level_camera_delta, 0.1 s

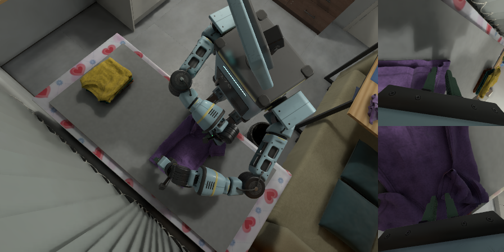R 254 1032 275, -27 94 22, -59 -34 73, 20. L 8 1036 124, -46 81 36, -63 -58 52, 22. Base. Camera 1086, 15 95 29, 99 -16 0

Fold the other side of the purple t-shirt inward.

R502496500499500499500 L503497497500500500500 B500500500
